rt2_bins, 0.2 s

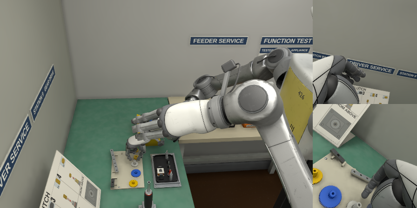R 690 -126 849, 6 0 -100, 99 13 6, 11, tips 15 32 134, 17 70 135, 7 47 80, -11 43 71. L 587 266 1394, 34 -66 -67, -90 -43 -3, 104, tips 9 10 133, 25 -112 135, 7 -113 135, -11 -113 131. Camera 600 762 1776, 0 -83 -56, -100 -2 4

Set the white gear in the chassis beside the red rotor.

0 128 128 121 128 128 128 234 128 130 128 128 127 128 128 128 128 128 128 128 128 128 128 128 128 128 0 128 128 128 128 128 128 128 128 128 128 128 128
